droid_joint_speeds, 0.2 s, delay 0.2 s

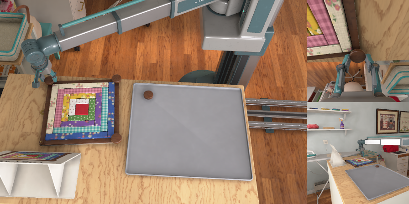R joints -29 88 222 222 -8 -93 -61, 840 403 41, 0 -16 -99, 100 0 0, 42. Torso joints 660. Camera 373 1256 1220, -1 -54 -84, -100 -3 3

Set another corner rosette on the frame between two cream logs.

[0.00, 0.00, 0.000, 0.000, 0.00, 0.00, 0.00, 0.42, 0.000]
